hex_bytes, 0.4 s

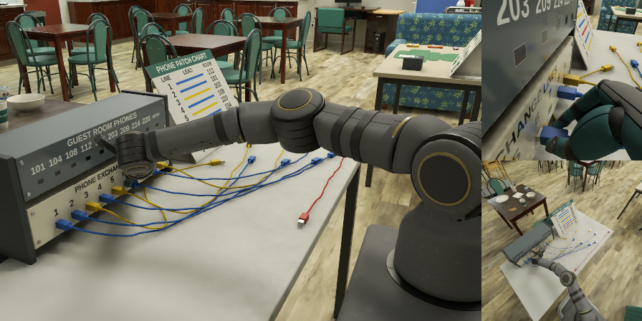R -254 433 898, -55 76 34, 52 0 85, 2, tips 10 31 104, 13 52 106, 6 38 53. Base. Camera 1312, 0 39 92, 100 0 0

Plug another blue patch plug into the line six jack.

8187F681A800800800FFF7EE8097FC7F97FA7F3800800800800800800
